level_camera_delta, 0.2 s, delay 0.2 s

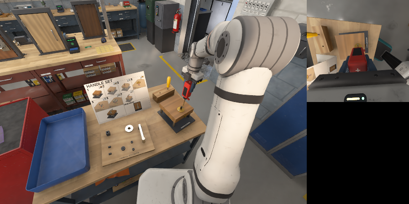R 206 474 557, -1 100 0, 56 0 -83, 42. Base. Camera 779, 0 73 68, 100 0 0

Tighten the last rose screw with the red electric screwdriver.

R501514499500500500490 B500500500
